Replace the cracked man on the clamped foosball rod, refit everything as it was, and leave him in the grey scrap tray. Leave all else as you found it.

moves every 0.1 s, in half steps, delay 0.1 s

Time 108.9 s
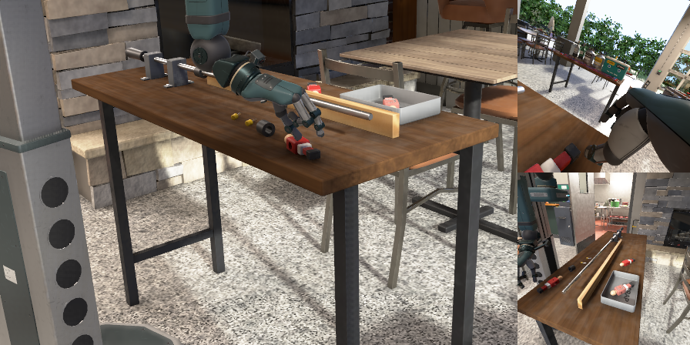C520 R516596556545589504562472427029t515516624i515577625m506543574e466471576

R516542503500498500500
R539526510500494500500
R554508522500490500500
R560500534500488500500
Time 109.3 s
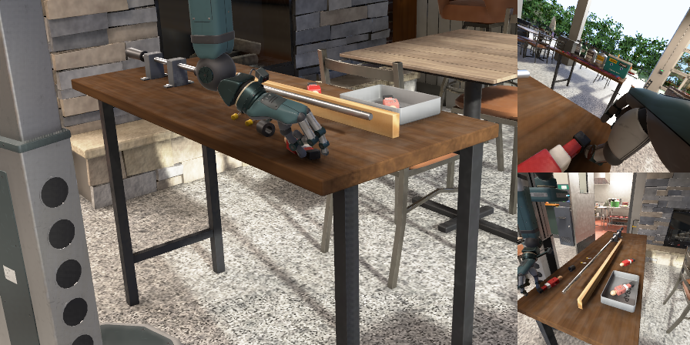C520 R522603558545589505564472428029t515516624i515577625m506543574e467478579

R555498545500488500500
R543500556500486500500
R531500565500486500500
R517498571500486500500
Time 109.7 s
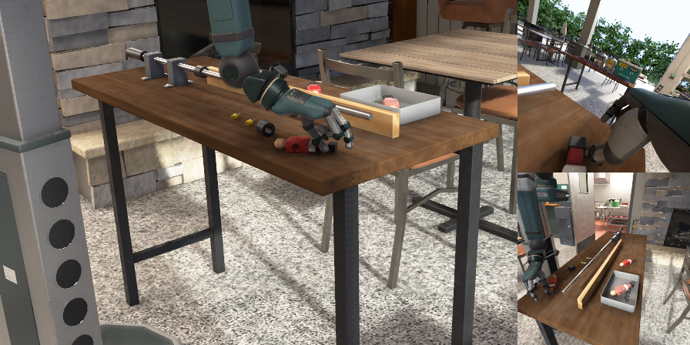C520 R532603568544589509571472435029t515516624i515577625m506543574e471479586

R504498571500486500500
R488500570501488498500
R478498562501490498500
R483484541
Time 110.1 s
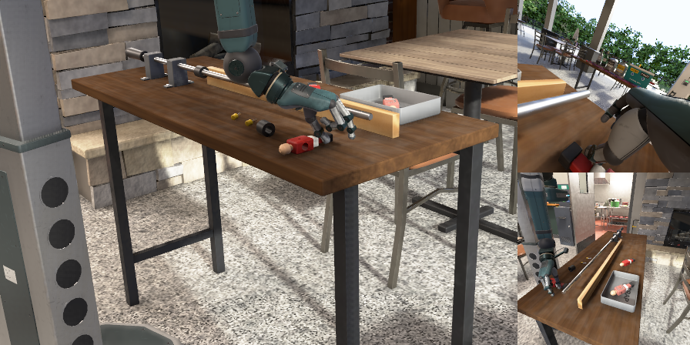C520 R531603582543589513576472441029t515516624i515577625m506543574e473478593

R492470518501498503500
R487462506501500509500
R476460503503500516500
R460474500506502527500
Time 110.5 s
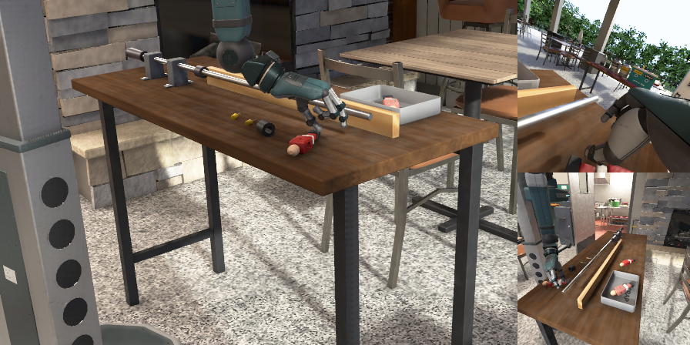C520 R528597585540591515578475443029t515516624i515577625m506543574e473468594

R449492496507502536500
R454502493508502534500
R464502495506502527500
R480502498503500516500
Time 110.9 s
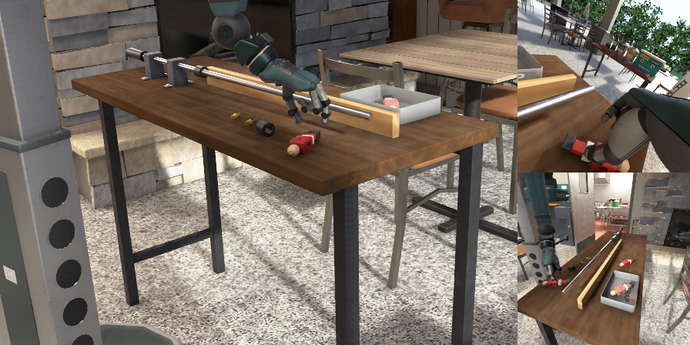C520 R518595585519596519580496441029t515516624i515577625m506543574e471459592

hold
hold
hold
hold
R504504501495492503500
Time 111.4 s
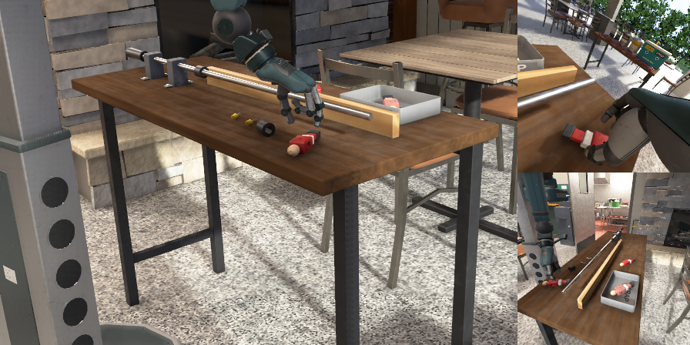C520 R516595585515597520581500441029t515516624i515577625m506543574e471458592

R509510505489482507500
R510514509487478508500
R510516509487478508500
R506522508492484506500
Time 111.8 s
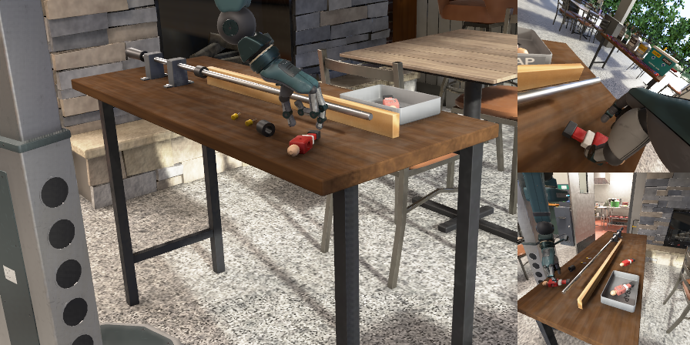C520 R517598586509599514587500451029t515516624i515577625m506543574e472460594

R504528506495492503500
R503532505
R503528503500498500500
R501518503
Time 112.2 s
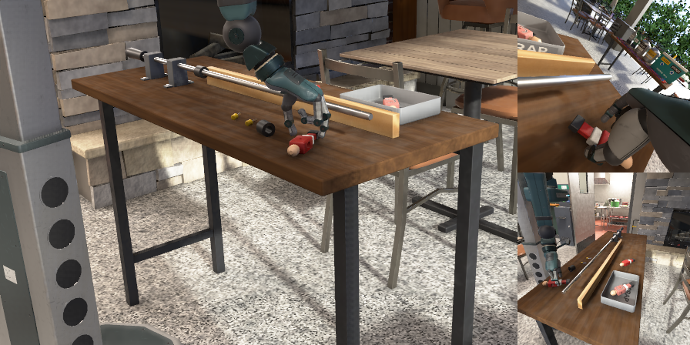C520 R518603587506599512590500456029t515516624i515577625m506543574e473466594

hold
hold
Rt500505500i500496501
hold
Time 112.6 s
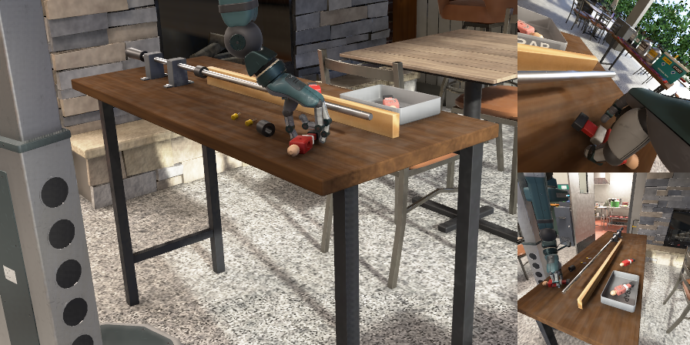C520 R518605587506599512590500456028t515517624i515577625m506543574e473466594

Rt500505500i500496500
Rt500504500i500494500
Rt500504500i500494500
Rt500504500
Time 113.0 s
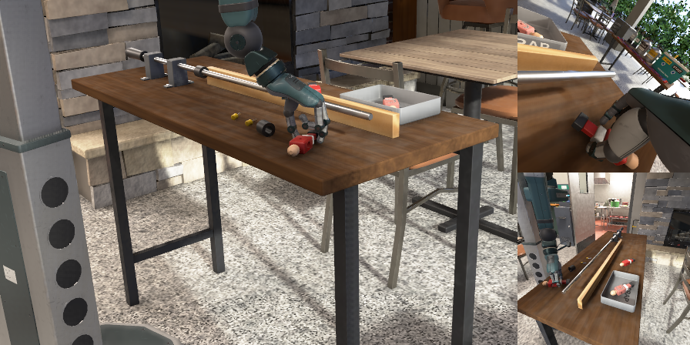C520 R518605587506599512590500456019t515522624i516570626m506543574e473466594

Rt500504500i500494500
Rt500504500i500494500
Rt500504500i500494500
Rt500505500i500494500
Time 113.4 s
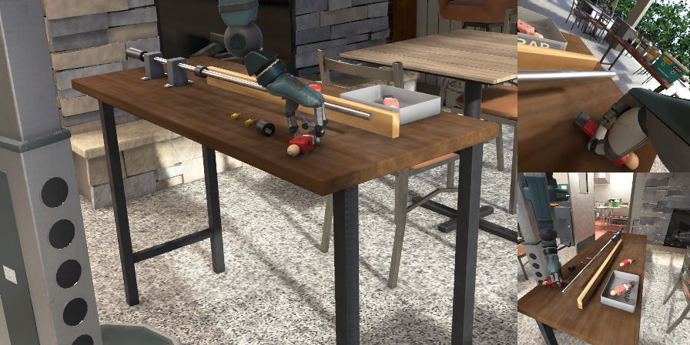C520 R518605587506599512590500456013t515526625i516565626m506543574e473466594

Rt500506499i500493498
Rt501513496i502487495m500500497
Rt501519494i503481493
Ri503483493m500500497
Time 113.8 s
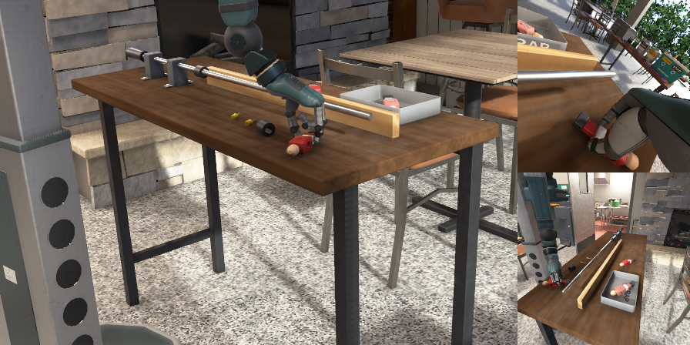C520 R518605587506599512590500456011t515527624i516563625m506544572e473466594

Rt502519495i503482494m500500497
Rm500500497
Rt502519494m500500497
R500496500
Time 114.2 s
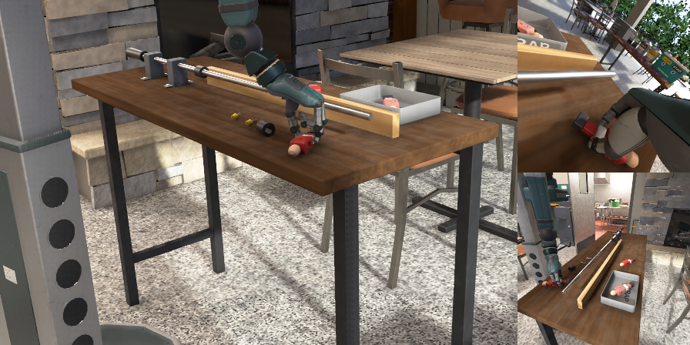C520 R518605587506599512590500456010t515528624i516563626m506544569e473466594

R505474497501502498500m500500497
R509446497503506497500
R518416495506510494500
R528402492509514492500i502481493m500500497
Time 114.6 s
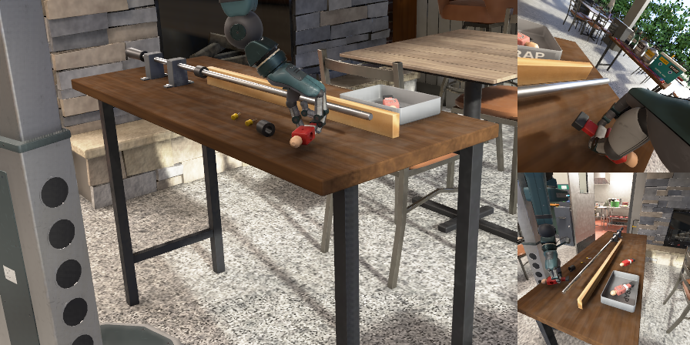C520 R521595586509599514588499453010t515528624i516563626m506544566e472458594

R554410484514522488500
R581430476521530482500
R604462471526536477500m500501499
R614488466528538473500
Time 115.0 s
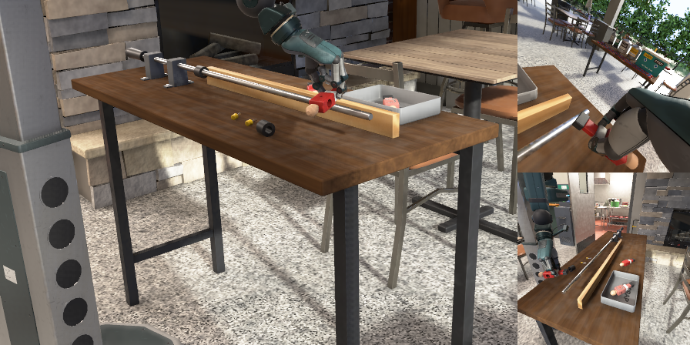C520 R536580582524594524577497436010t515528624i515563625m506544563e470450594

R612508467530536472500
R605518469528532473500
R579536477521524480500
R551548487515516486500
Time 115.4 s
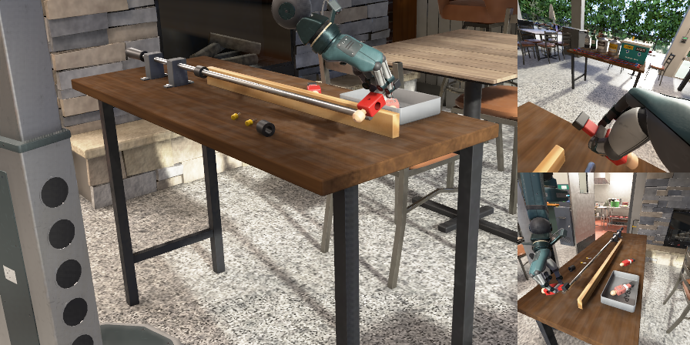C520 R558583577545583533560499420011t515528624i515563625m506545563e473465593

R517542506509508492500
R494526517504502495500
R489512515
hold
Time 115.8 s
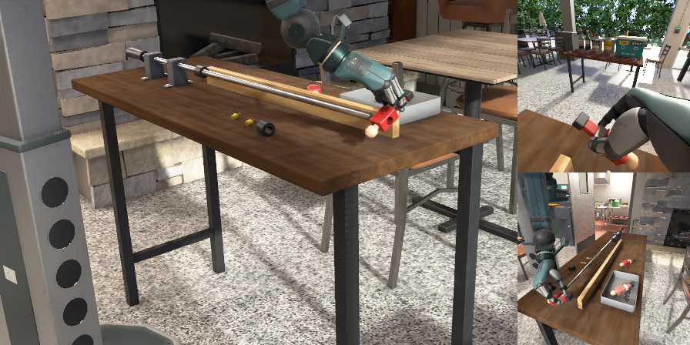C520 R560589579550579535557500418011t515528624i515563625m506545563e473473594

hold
hold
R494500506500498500500
R490500511
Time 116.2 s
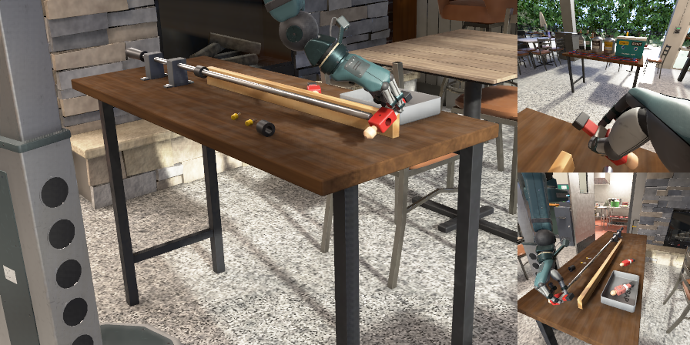C520 R559589579550579535558500418011t515528624i515563625m506545563e473472595

R489500513
R491500514
R491500514501500498500
R492500512
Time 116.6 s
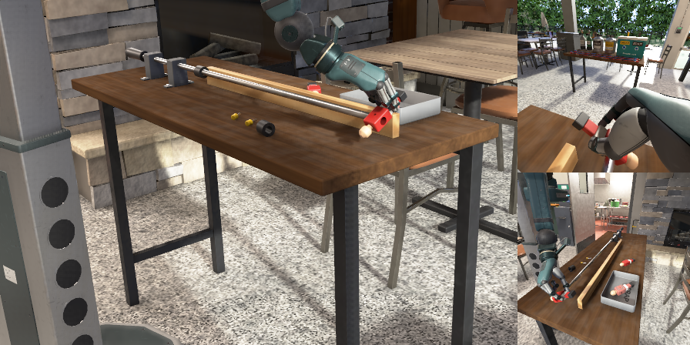C520 R557589582550579536558500419011t515528624i515563625m506545563e474471596

R493500508501500498500
hold
hold
hold
R496504513503500497500
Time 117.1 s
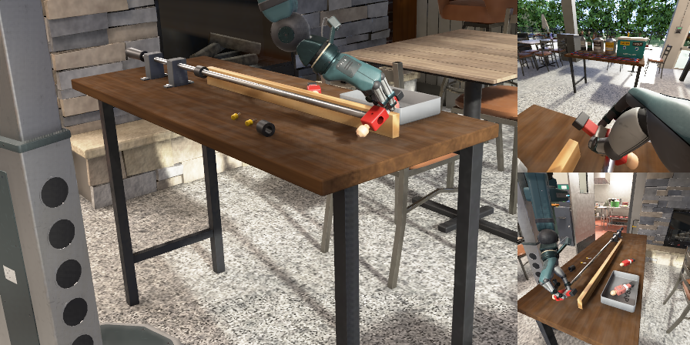C520 R557589583551578536558500419011t515528624i515563625m506545563e474471596

R487510527504502493500
R483512534507502492500
R481514534506500494500
R481514532504500493500
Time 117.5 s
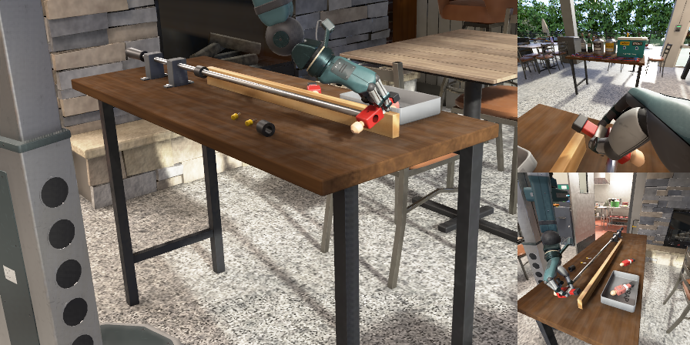C520 R554591588554575538558500418011t515528624i515563625m506545563e474472598

R481514534504500493500
R481514532505500491500
R482512528504500493500t501514496i502485495
R490508518t500505499i501495499
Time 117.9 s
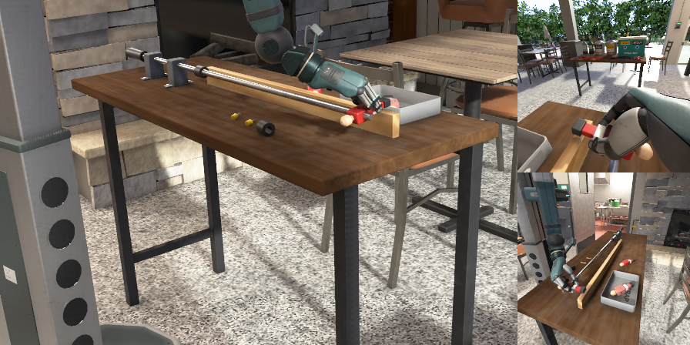C520 R550593594558571541558499418011t515528624i515563625m506545563e475475601

R498504508503500499500t500499500i500501500
Rt500497500i500503500
R499502502t500495500i500505500
Rt500490500i500511500m500499505
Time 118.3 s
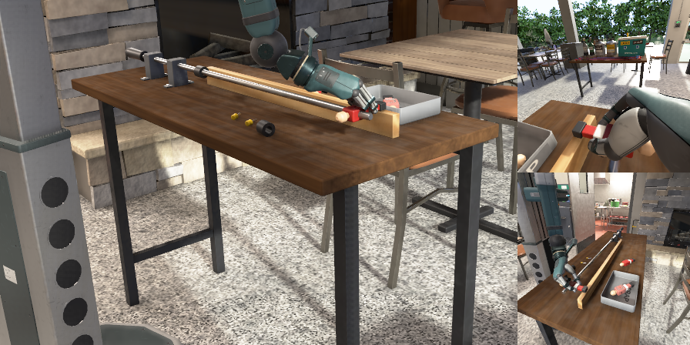C520 R550594596559570541558500418015t515525624i515566626m506545563e475475601

Rt500494500i500509500
Rt500497500i500505500m500499511
Rm500501509
Rm500500508
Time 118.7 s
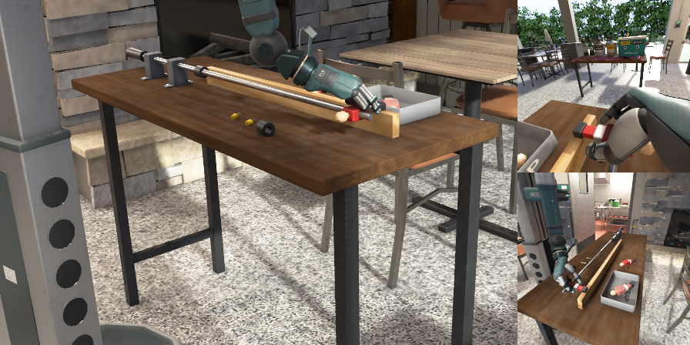C520 R549593596559570541558500418025t515519624i515575626m506543570e475475601

R497504501m500501508
R486502498501502503500m500502507
R472500495502502507500
R468498508501498515500m500501504
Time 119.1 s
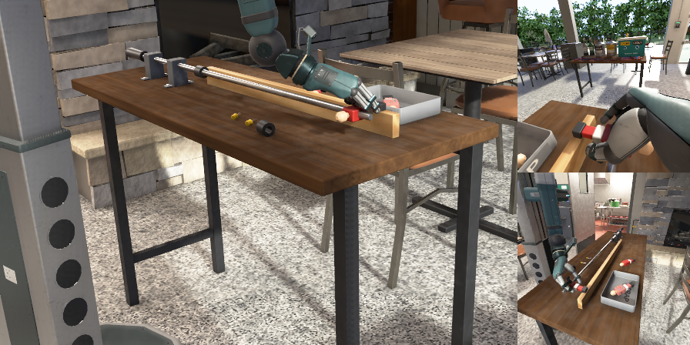C520 R547593595558570541557500418025t515519624i515575626m506544578e475473600

R474494529503494522500m499501502
R473490546505490531500m500501499
R470490553504488539500m500501496
R466490558504486546500m500500496
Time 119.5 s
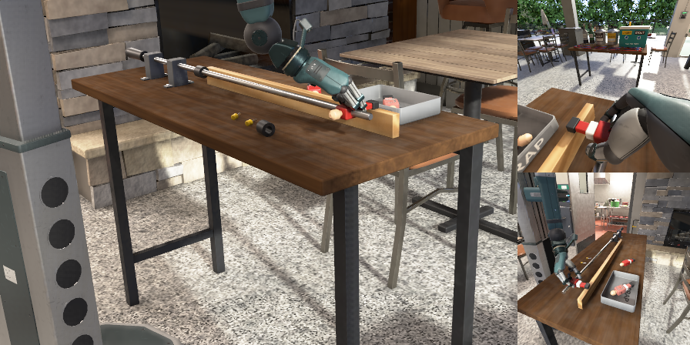C520 R541592601543579545560512421026t515519624i515575626m506545579e475463604

R462490565502482551500
R461490569502480553500m500499498
R460490571502480551500
R459492575502480547500
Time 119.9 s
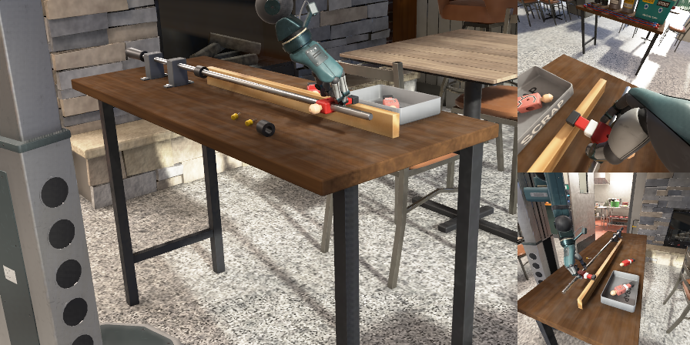C520 R531591615508587549560535428026t515519624i515575626m506545576e474454612

R453492579500478540500m500499499
R447496584498478525500
R440498588499480510500
R435500590499480502500
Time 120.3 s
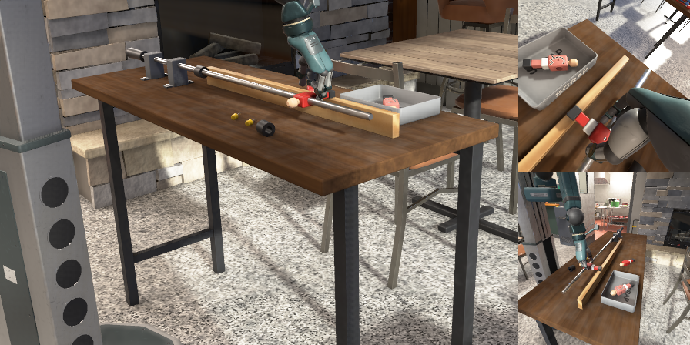C520 R520590631480586548561549437025t515519624i515575626m506544575e473450622

R435500590500478500500
R437500591500476500500
R434500592500476500500
R434500592500476500500
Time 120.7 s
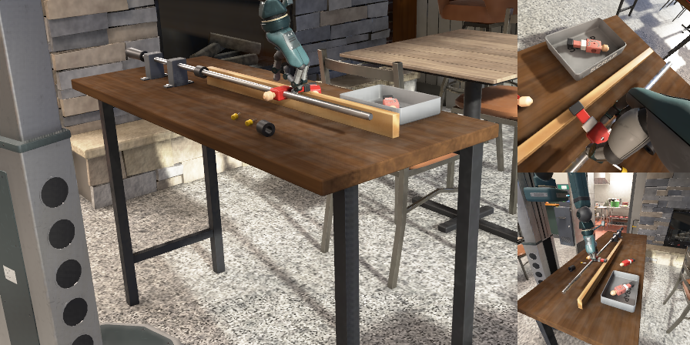C520 R506590649473586544570549448025t515519624i515575626m506544575e470447635

R434500592500476500500
R435500590500476500500
R434500592500474500500
R434500592500472500500
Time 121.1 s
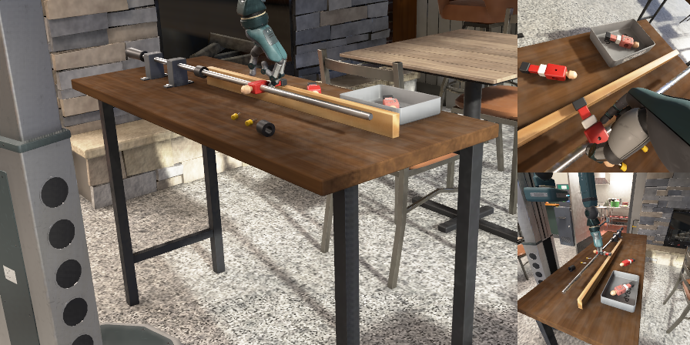C520 R493590667466586539578549461025t515519624i515575626m506544575e465445649

R432500592500472500500
R434500592500472500500
R434500592500472500500
R435500590500472500500
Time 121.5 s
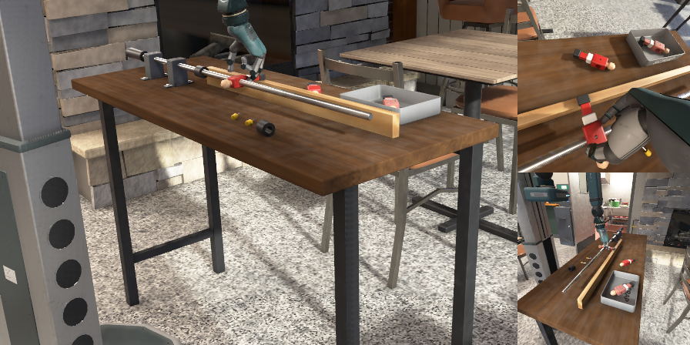C520 R479590685459586531584549478025t515519624i515575626m506544575e458445663

R436500586500474500500
R444500574500478500500
R455500561500482500500
R467498544500488500500
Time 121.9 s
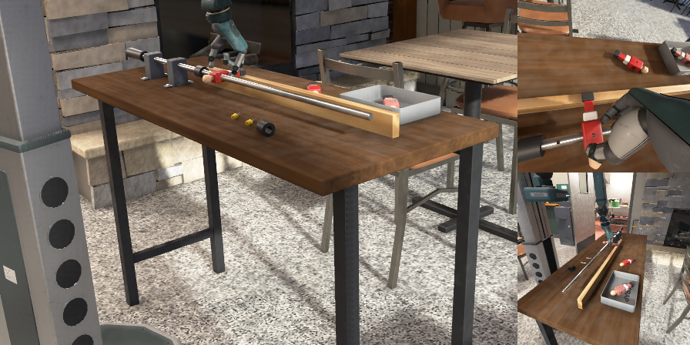C520 R467590701454586523587549493025t515519624i515575626m506544575e449446673

R477498532500492500500
R481500527500492500500
R484500524500494500500
R489500513500496500500
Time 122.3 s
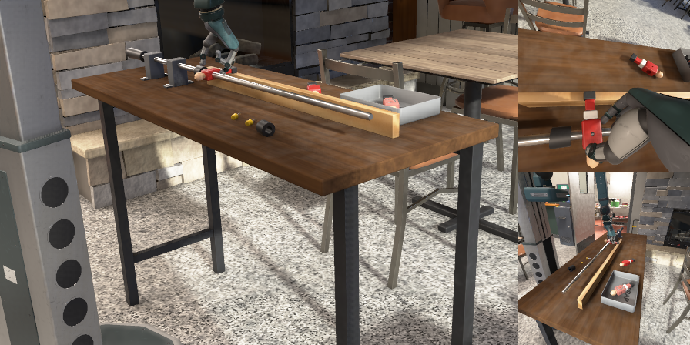C520 R462590707452586520587549499025t515519624i515575626m506544575e446446677

R496500505
hold
hold
hold
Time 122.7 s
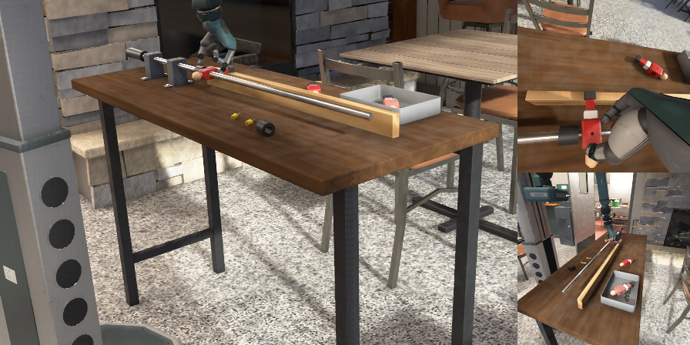C520 R461590708452585519587549500025t515519624i515575626m506544575e445446677

R511482493503502497500t500497500i500503500
R523464487504502495500
R544454483508502490500
R565458481511502485500
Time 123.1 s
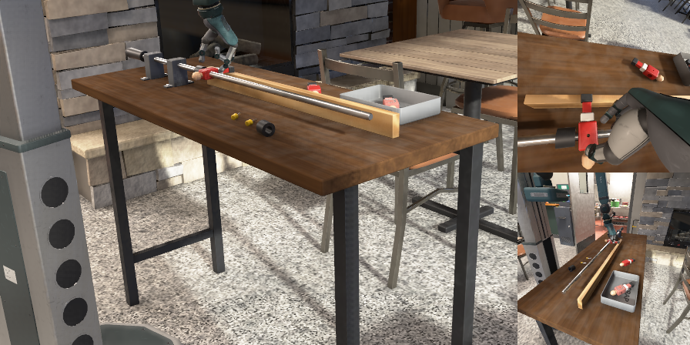C520 R465585707454586521588547500028t515517624i515577626m506544575e446441674

R592472482513504479500
R611486477511506478500
R623494473510506476500
R627498472511506474500
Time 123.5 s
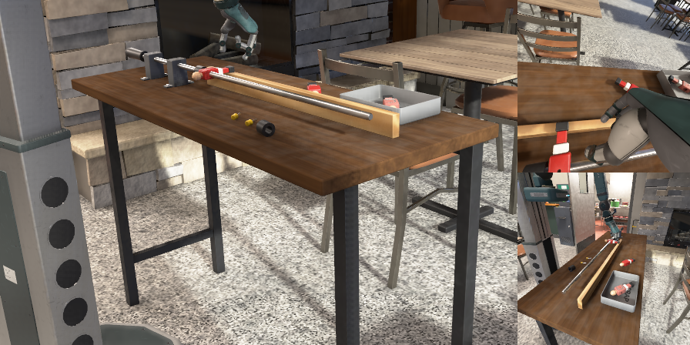C520 R484580703468590530594534501029t515516624i515577626m506544575e454441665

R628500470509504473500
R627502472506504475500
R623512471504504474500
R614528472504502474500
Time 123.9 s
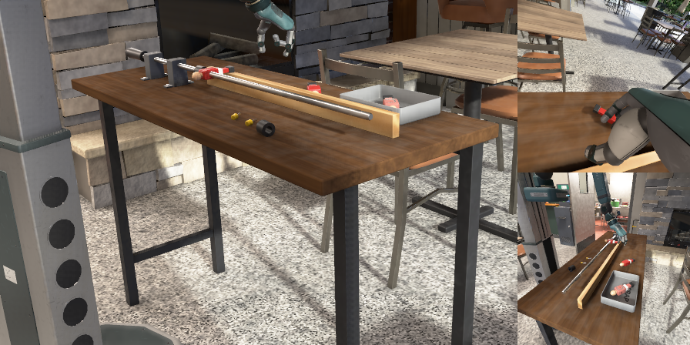C520 R511580698485592536599516499029t515516624i515577626m506544575e462448658

R589550478503500478500
R562566484502500482500
R537564489502500488500
R520550492501500492500
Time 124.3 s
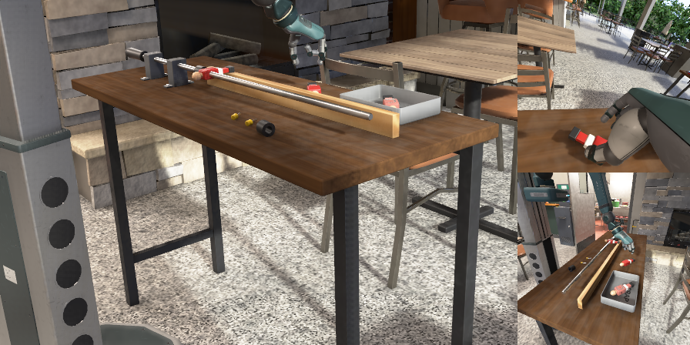C520 R528591695498593537600502499029t515516624i515577626m506544575e467464655

R508528496
hold
hold
hold
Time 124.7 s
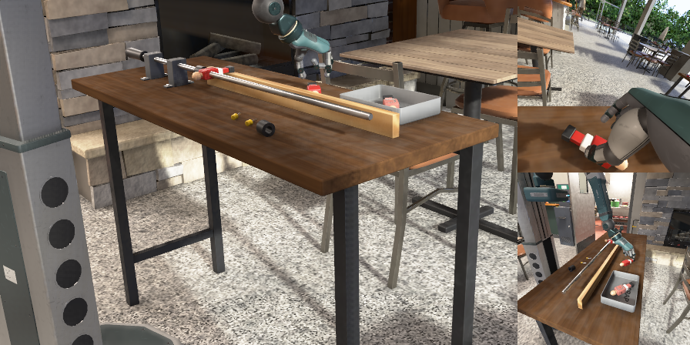C520 R530596694500593537600500499029t515516624i515577626m506544575e468468655

R497514503
R493528508502500501500
R494534513
R498530512500498500500
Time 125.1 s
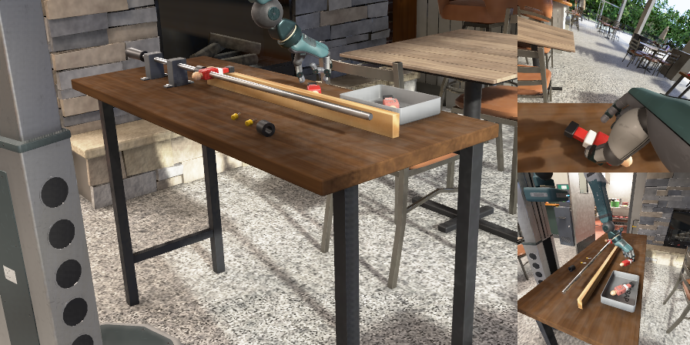C520 R529600696500592538600500499029t515516624i515577626m506544575e468473656

R499528510
R499524510501498498500
R500516506
R499506502500500500500
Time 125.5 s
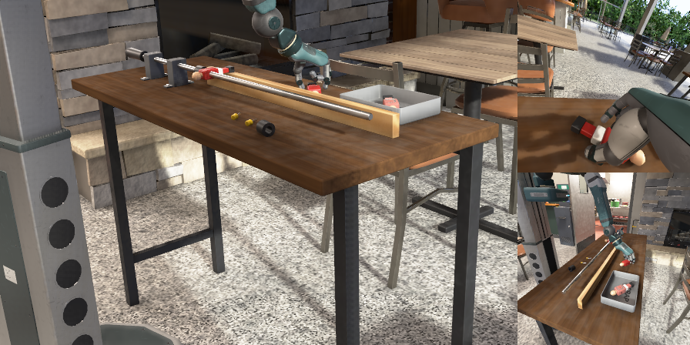C520 R529605698500592538600500501029t515516624i515577626m506544575e467478657

hold
Rt500506500i500494500
hold
Ri500494500
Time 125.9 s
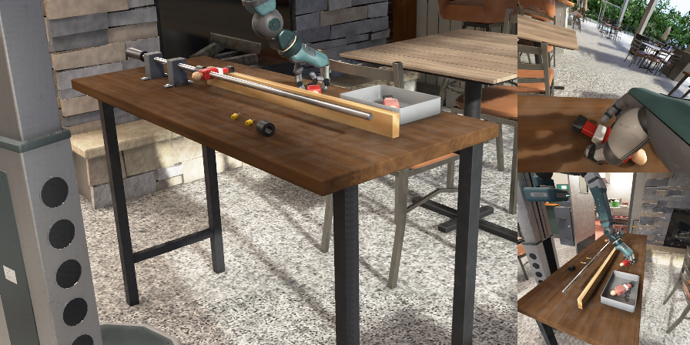C520 R529605698500592538600500501023t515520624i515573626m506544574e467478657

Rt500504500i500493500
Rt500504500i500494500
Ri500493499
Rt500504500i500493500
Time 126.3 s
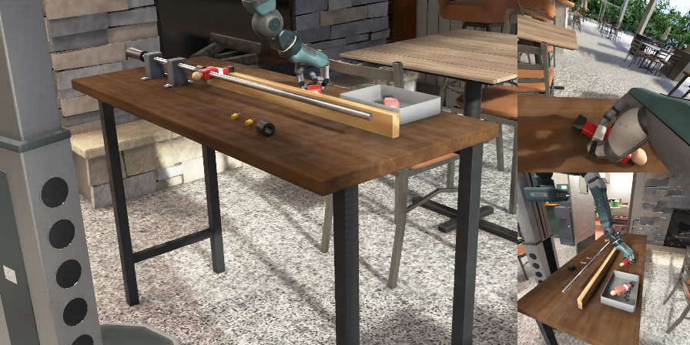C520 R529605698500592538600500501016t515524624i515566626m506544574e467478657

Rt500504500i500494500
Rt500501500i499500500
Rt501506499i501494498m500500499
Rt501513496i502487495m500500497
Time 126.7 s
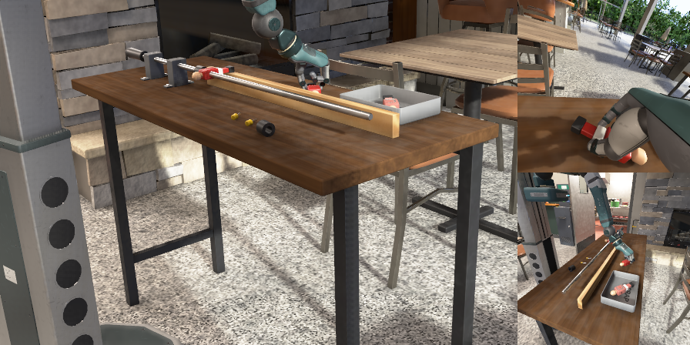C520 R529605698500592538600500501013t515526625i515564626m506544574e467478657

Rt501518495i503482494
Ri503483494m500500497
Rt501518495i503483494m500500497
Rm500500497
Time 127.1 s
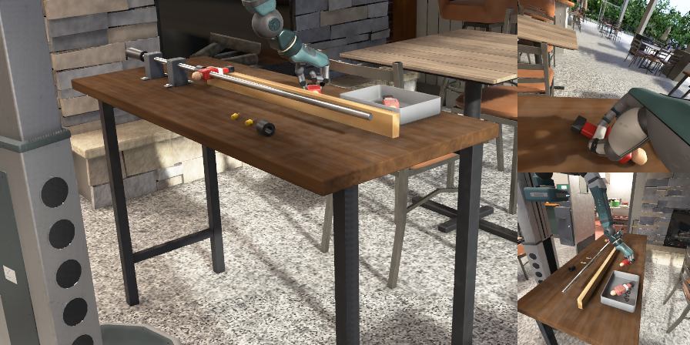C520 R529605698500592538600500501011t515527624i516562625m506544571e467478657

Rt502518495m500500497
hold
R500496500m500500497
R502474494502502501500
R504446489503504499500
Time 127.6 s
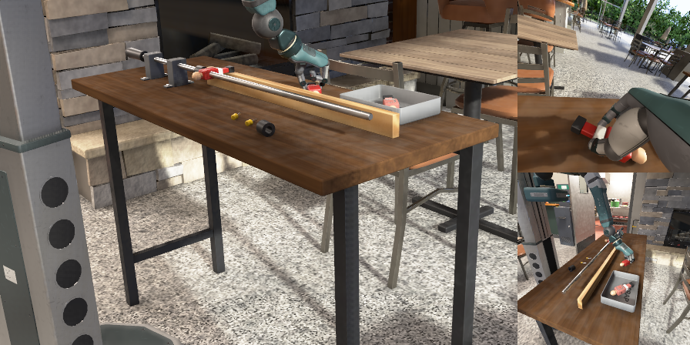C520 R529604698500592538600500501011t515527624i516562625m506544567e467476657

R504418480504506499500m500500497
R505404470504510499500
R514408444506516500500
R522428413506522500500m500501498
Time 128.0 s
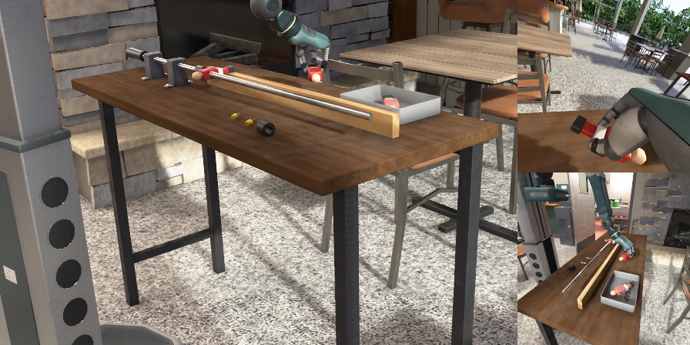C520 R530587693503591541600499495011t515527624i516562625m506544564e468459653

R530460390506526500500
R533486378507528498500
R535500373507530498500
R534502370505530497500
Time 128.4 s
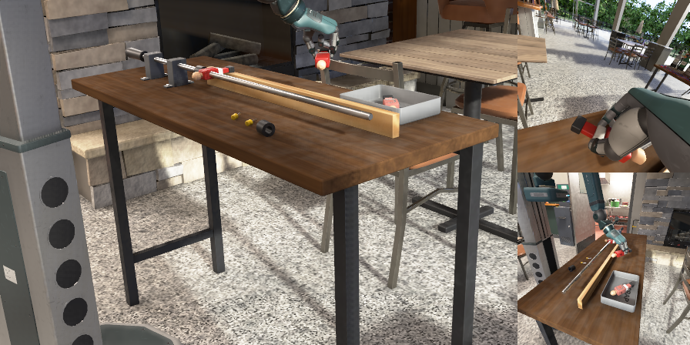C520 R537580670512589544597499475012t515527624i516562625m506545562e471453640

R534500370505530497500
R534500370505530497500
R534502370505530497500
R534502370505530497500
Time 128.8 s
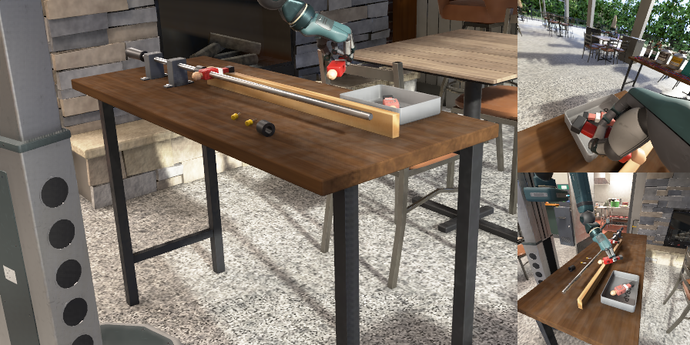C520 R544580644523587544589499455012t515527624i516562625m506545562e474454626

R534500370505528497500
R534500368503528497500
R532500369504528495500
R532500369506528496500
